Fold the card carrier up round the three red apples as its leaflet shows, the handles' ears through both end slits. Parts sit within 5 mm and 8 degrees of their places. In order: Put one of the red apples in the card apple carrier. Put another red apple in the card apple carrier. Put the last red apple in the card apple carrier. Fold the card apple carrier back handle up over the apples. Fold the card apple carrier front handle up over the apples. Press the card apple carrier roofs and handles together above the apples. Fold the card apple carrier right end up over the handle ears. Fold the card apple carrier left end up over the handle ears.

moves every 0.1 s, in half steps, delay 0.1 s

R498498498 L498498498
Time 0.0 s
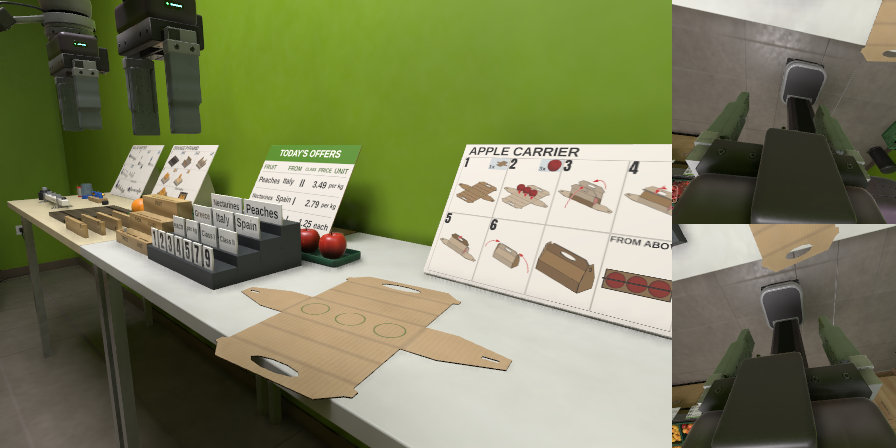C512 R455499367500600500569500428094e439386329 L400496420500600499569500428094e376383386

R498504498 L498504498
R500518498e500518500 L498518498e500518500
R500534498e500536498 L500534498e500536498
R498544498e500544500 L500544498e500544500
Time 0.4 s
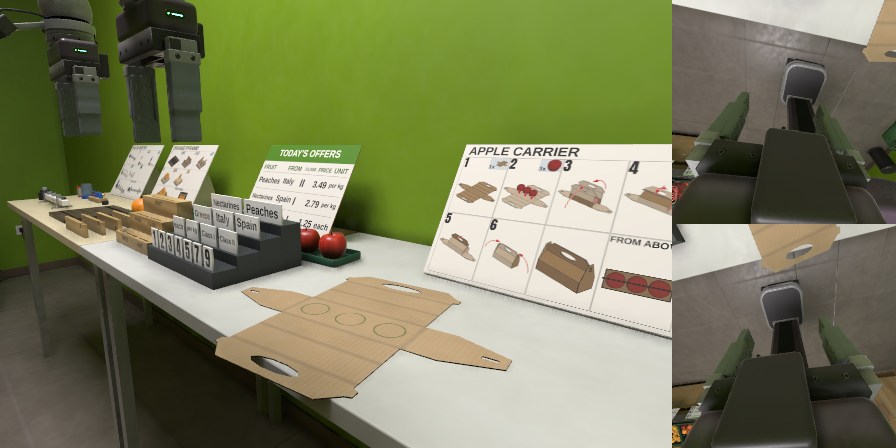C512 R455503367500600500569500427094e439391329 L400501420500600499569500428094e376387386

R498546498e501544504 L500546498e502544502
R498542498e500542502 L498542498e500542500
R498530498e497538493 L498530498e495536493
R498514498e498522491 L498512498e495520493
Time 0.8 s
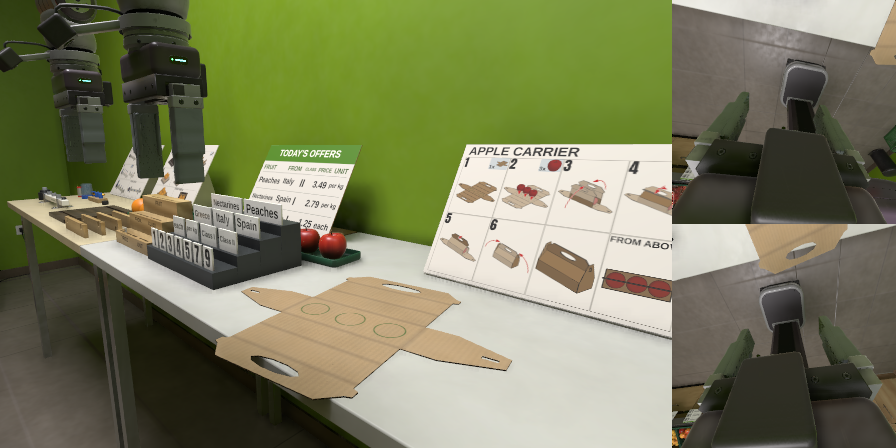C512 R455513368500600500569500427094e439400329 L400511420500600499569500428094e376397386

hold
hold
hold
R500500498
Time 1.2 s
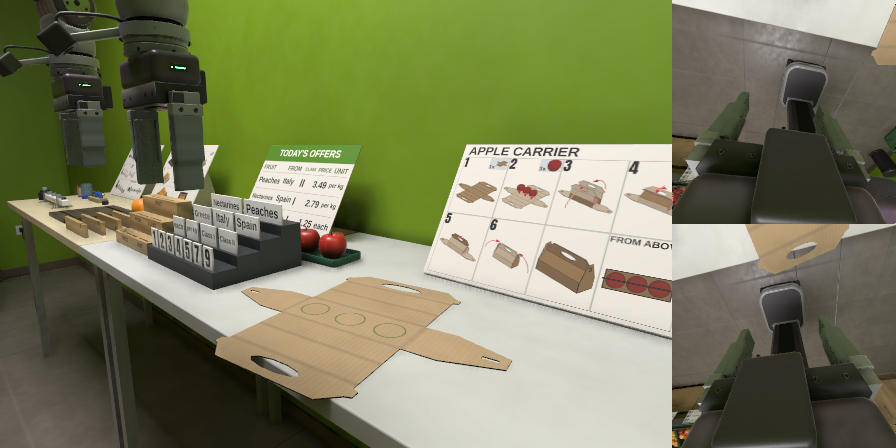C512 R455513367500600500569500427094e438401328 L400511420500600499569500428094e376397386

L500500498
B505500498
B515499494
B527499489
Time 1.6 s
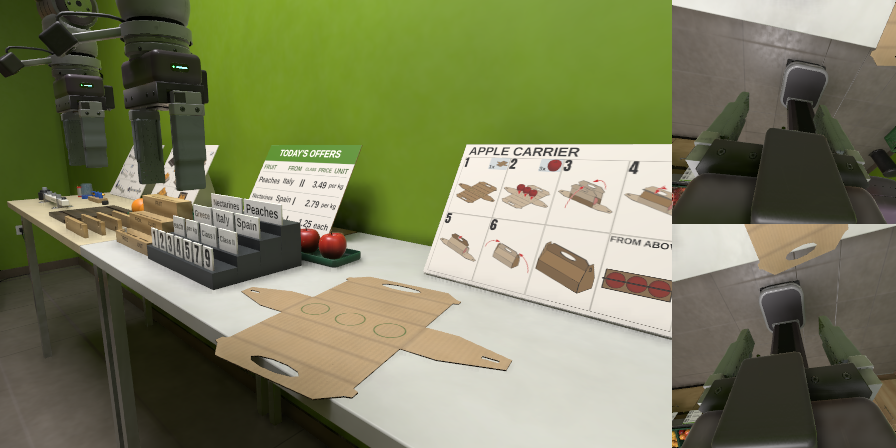C512 R456512368500600500568500427094e441401330 L402510421500600500569500427094e379398388

B538498484
B548498480
B554497477
B558497476
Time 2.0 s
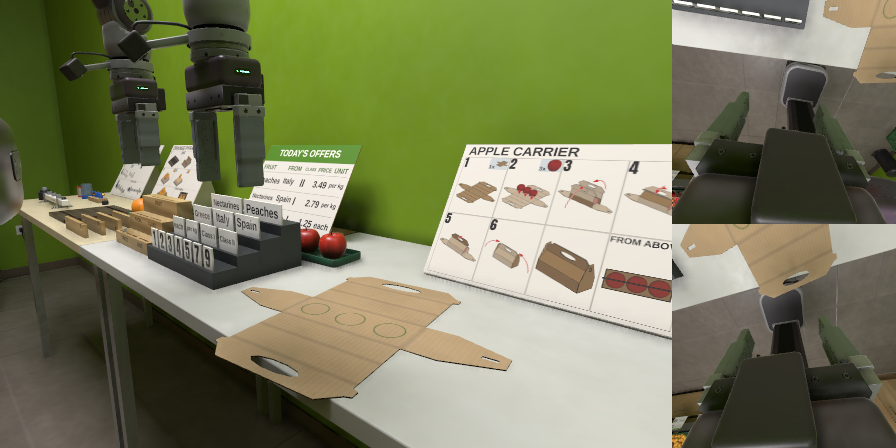C512 R476513377500600500564500423094e457401340 L424511433500600499564500423094e398398401

B559497476
B557497476
B552497478
B545497481
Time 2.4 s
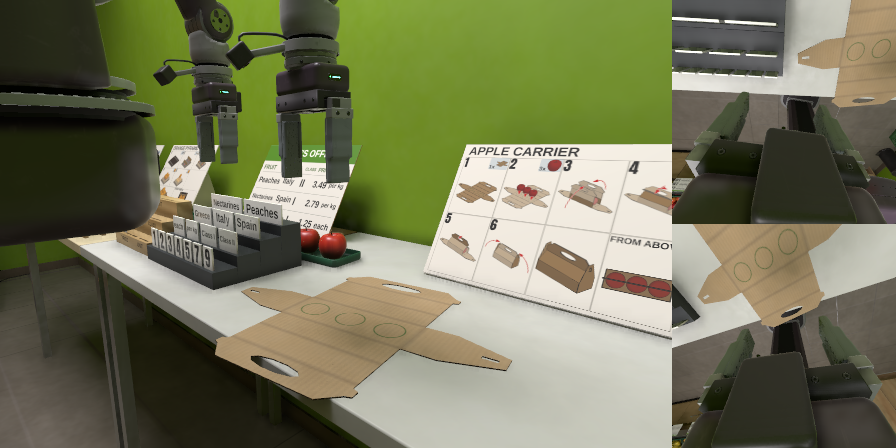C512 R497513386500600500559500419094e472401348 L449511445499600499559500419094e418398413

B536498485
B525499490
B513500495
hold
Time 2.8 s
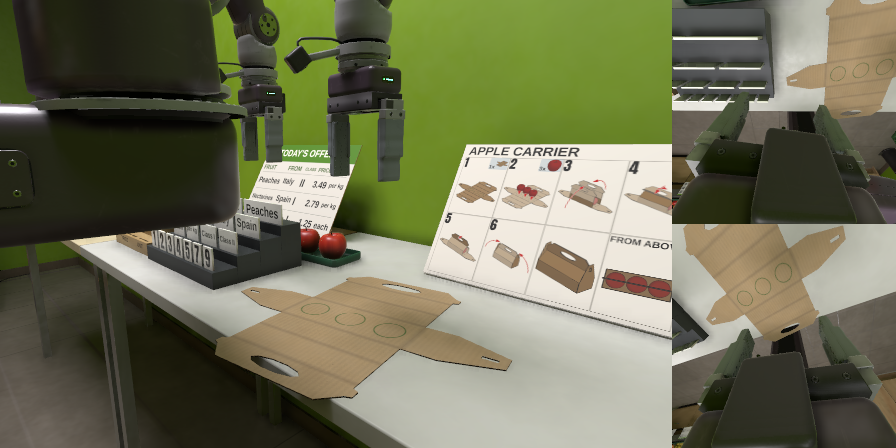C512 R510513390500600500555500417094e486400354 L465511451499600499556500417094e434397421

hold
hold
hold
hold
